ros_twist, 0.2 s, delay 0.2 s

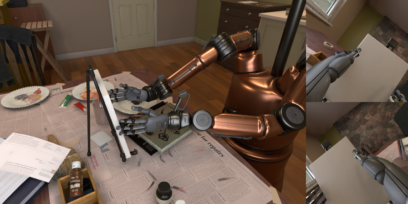R 760 -46 918, 62 78 7, 77 -62 15, 31, tips 58 74 73, 27 113 88, 5 122 93, -18 114 89. L 774 46 926, 48 -87 3, -87 -48 -7, 31, tips 57 -74 72, 28 -113 88, 5 -122 93, -18 -115 89. Camera 977 580 1315, -39 -76 -52, -88 47 -1

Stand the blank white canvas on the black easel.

right_twist: {linear: {x: -0.002, y: -0.032, z: 0.002}, angular: {x: 0.00, y: 0.00, z: 0.00}}
right_gripper: {position: 0.026}
right_thumb: {thumb_x: 0.000, thumb_y: 0.000, thumb_z: 0.000}
right_index: {index_x: 0.000, index_y: 0.000, index_z: 0.000}
right_middle: {middle_x: 0.000, middle_y: 0.000, middle_z: 0.000}
right_ring: {ring_x: 0.001, ring_y: 0.006, ring_z: 0.003}
left_twist: {linear: {x: 0.005, y: 0.031, z: 0.005}, angular: {x: 0.00, y: 0.00, z: 0.00}}
left_gripper: {position: 0.027}
left_thumb: {thumb_x: 0.000, thumb_y: 0.000, thumb_z: 0.000}
left_index: {index_x: 0.000, index_y: 0.000, index_z: 0.000}
left_middle: {middle_x: 0.000, middle_y: 0.000, middle_z: 0.000}
left_ring: {ring_x: 0.000, ring_y: 0.000, ring_z: 0.000}
